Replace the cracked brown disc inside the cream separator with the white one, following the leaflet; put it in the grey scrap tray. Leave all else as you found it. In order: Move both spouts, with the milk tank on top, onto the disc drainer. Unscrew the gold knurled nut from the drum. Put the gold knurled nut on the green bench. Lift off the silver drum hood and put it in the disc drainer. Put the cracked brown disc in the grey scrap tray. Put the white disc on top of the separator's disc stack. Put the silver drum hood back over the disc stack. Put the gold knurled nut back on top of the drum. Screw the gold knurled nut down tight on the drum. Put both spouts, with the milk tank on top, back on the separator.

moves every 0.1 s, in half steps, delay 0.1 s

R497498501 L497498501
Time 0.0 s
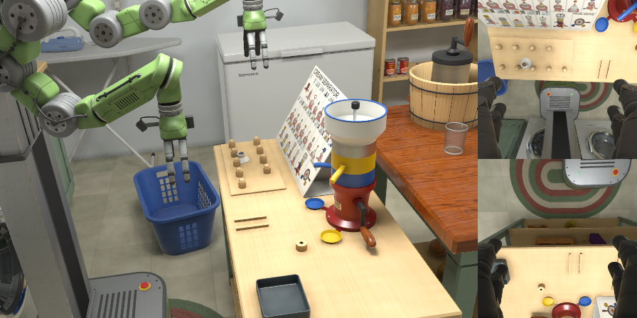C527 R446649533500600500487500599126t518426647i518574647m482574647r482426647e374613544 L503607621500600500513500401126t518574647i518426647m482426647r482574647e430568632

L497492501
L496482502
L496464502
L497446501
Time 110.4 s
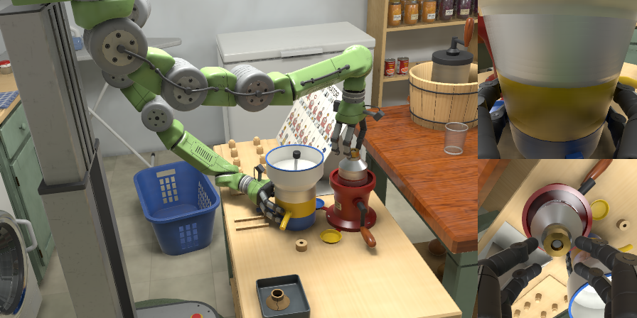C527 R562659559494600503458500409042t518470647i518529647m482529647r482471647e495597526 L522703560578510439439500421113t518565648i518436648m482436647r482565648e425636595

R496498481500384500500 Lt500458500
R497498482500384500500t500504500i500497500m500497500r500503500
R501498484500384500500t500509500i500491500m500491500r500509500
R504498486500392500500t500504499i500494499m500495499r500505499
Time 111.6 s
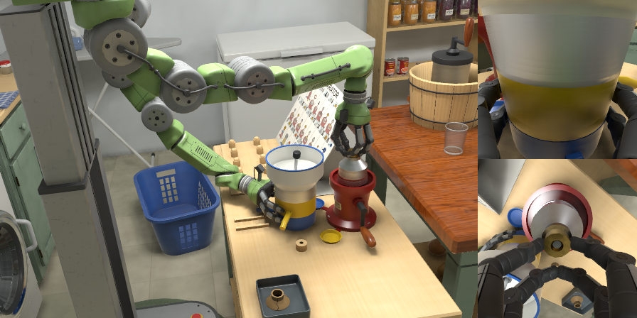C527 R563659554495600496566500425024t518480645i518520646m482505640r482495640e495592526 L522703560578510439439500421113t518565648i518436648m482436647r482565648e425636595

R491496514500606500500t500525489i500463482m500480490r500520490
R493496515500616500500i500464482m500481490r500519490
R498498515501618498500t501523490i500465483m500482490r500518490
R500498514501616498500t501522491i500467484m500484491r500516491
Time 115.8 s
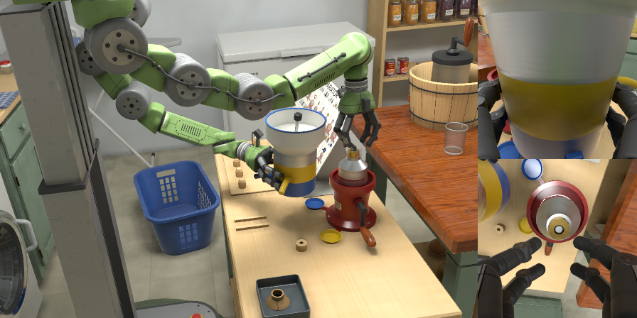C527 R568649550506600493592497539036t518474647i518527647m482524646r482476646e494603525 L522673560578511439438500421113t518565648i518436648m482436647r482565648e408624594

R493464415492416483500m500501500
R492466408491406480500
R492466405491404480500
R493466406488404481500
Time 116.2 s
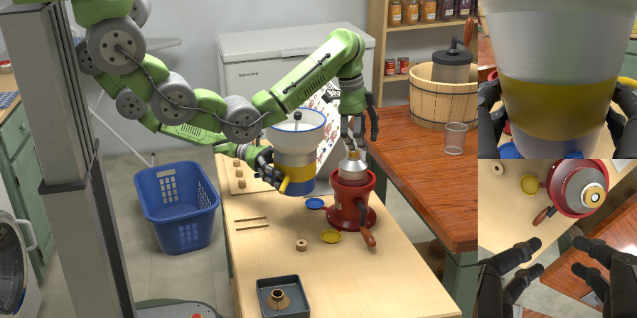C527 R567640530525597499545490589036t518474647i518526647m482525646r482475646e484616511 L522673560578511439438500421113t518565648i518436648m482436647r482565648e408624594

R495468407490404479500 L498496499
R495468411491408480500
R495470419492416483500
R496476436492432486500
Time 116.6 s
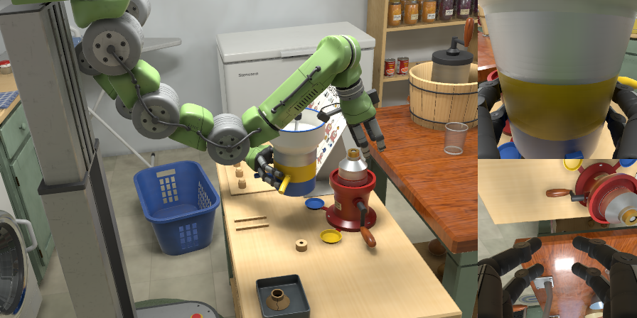C527 R566634513535593512482494598036t518474647i518526647m482526646r482474646e480619501 L522673560578511439438500421113t518565648i518436648m482436647r482565648e408624594

R496484457495454490500
R495490478496476495500
R497496493498490499500
R497498501
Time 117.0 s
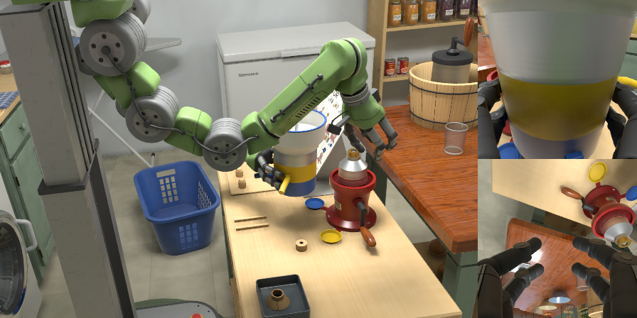C527 R566630503536591522447500585036t518474647i518526647m482526646r482474646e480617493 L522673559578511439438500421113t518565648i518436648m482436647r482565648e408624595

hold
hold
hold
hold
hold
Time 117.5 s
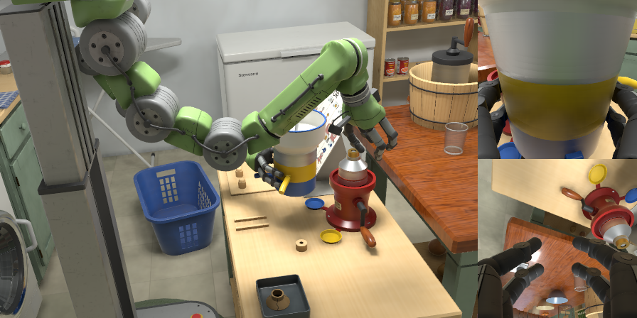C527 R566630503535591522446500584036t518474647i518526647m482526646r482474646e481617493 L522673560578511439438500421113t518565648i518436648m482436647r482565648e408624594

R498498503
hold
hold
hold
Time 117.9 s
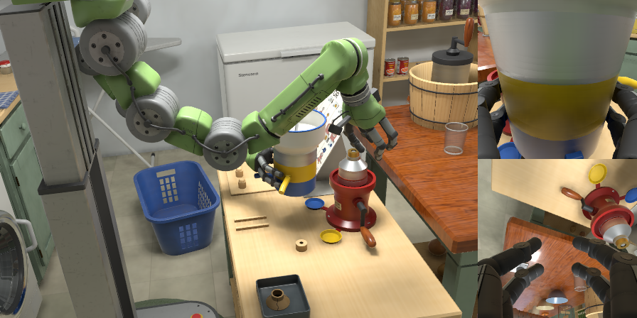C527 R566630503535591522446500584036t518474647i518526647m482526646r482474646e481617493 L522673560578511439438500421113t518565648i518436648m482436647r482565648e408624594

L497480501
L497458501
L498428499
R496496500 L500404500500502500500
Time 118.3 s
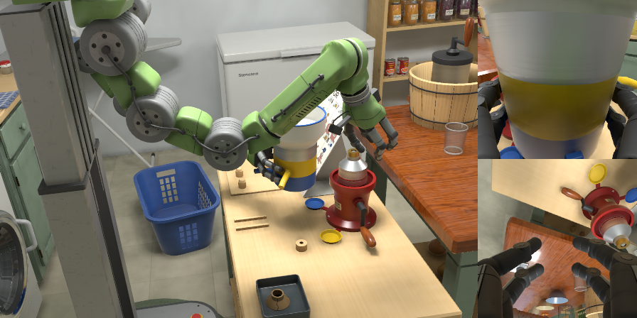C527 R566630503535591522446500584036t518474647i518526647m482526646r482474646e481617493 L522665560578511439439500421113t518565648i518436648m482436647r482565648e405621594

L518392502499508497500
Re496492500 L539396501499512497500e513488499
L566420501498512499500
L588450504498514499500
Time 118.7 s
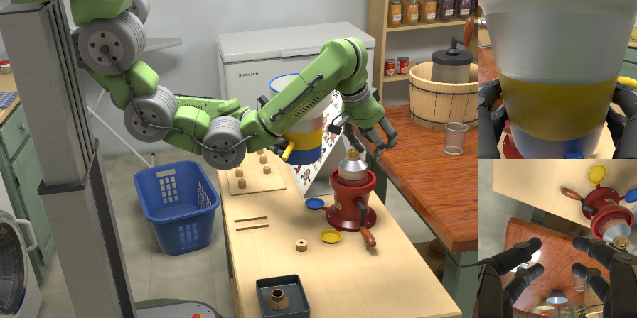C527 R566630503535591522446500584036t518474647i518526647m482526646r482474646e480616493 L531644559574511433433500426113t518565648i518436648m482436647r482564648e410617594

L598478503500514500500
Re500502500 L603490502500514500500e628492515
L600496502500516500500e633486518
Re504502500 L593496502500516500500e630486519
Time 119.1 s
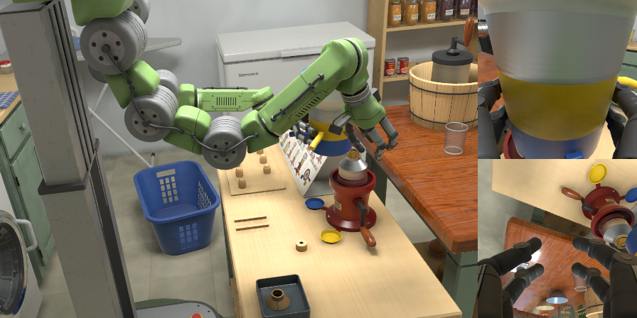C527 R566630503535591522446501584036t518474647i518526647m482526646r482474646e480617493 L554642559565510424424500435113t518565648i518436648m482436647r482564648e438617598

Re503496499 L570496502500512500500e600486514
L544492502501506498500e567484510
Re503496499 L518496502501502498500e533492504
hold
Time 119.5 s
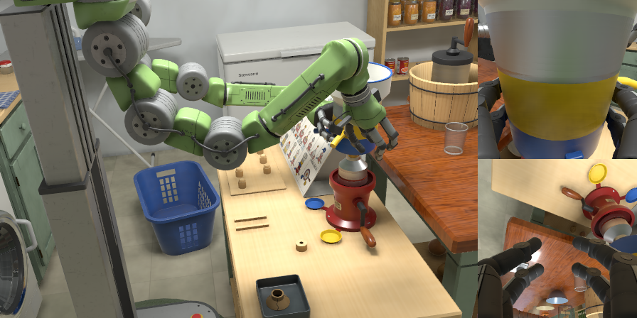C527 R566630503535591522446500584036t518474647i518526647m482526646r482474646e480617493 L565642559559511420420500440113t518565648i518436648m482436647r482564648e452614600

hold
hold
hold
hold
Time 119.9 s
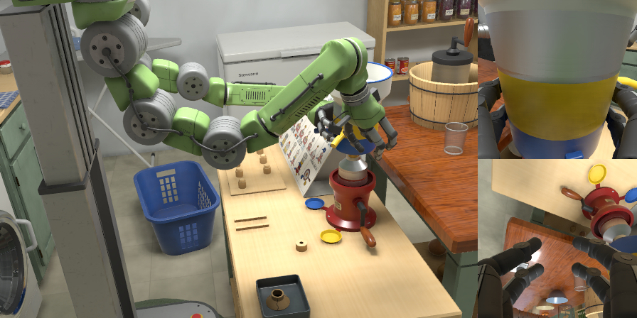C527 R566630503535591522446500584036t518474647i518526647m482526646r482474646e480616493 L565642559560511420420500440113t518565648i518436648m482436647r482564648e453614600

L497512501
L496530502
L494558501498498499500
L496576502
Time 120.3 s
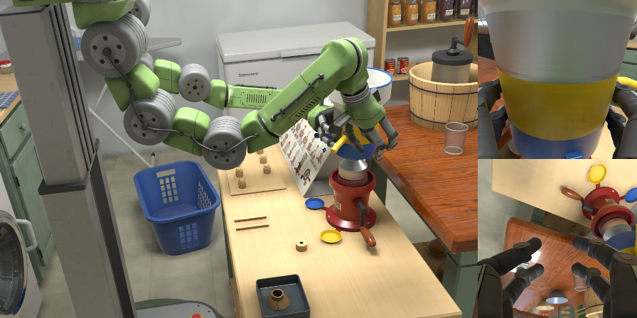C527 R566630503535591522446500584036t518474647i518526647m482526646r482474646e480616493 L565647559560510421420500440113t518565648i518436648m482436647r482564648e454615600

L496578500
L497562501
L496546500
L496530502
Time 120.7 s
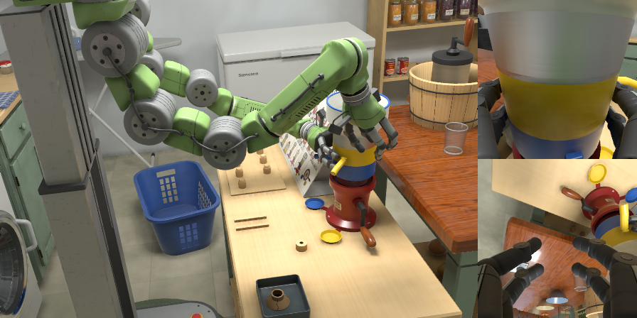C527 R566630503535591522446500584036t518474647i518526647m482526646r482474646e480616493 L565665559560510421420500439113t518565648i518436648m482436647r482564648e460621601

L494520501
L496516500t500460500i501563494r501435494
L497506501e516492501
Le511492502
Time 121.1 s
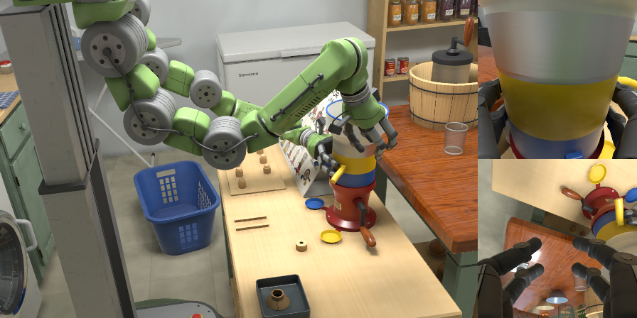C527 R566630503535591522446500584036t518474647i518526647m482526646r482474646e480616493 L565669559560510421420500439113t518565648i518436648m482436647r482564648e462621601

L497496501
hold
R497496501 L496498500502500501500t500470502i500549499m500548499r500450499
R499490509 Lt500490502i500516503m500516503r500483503
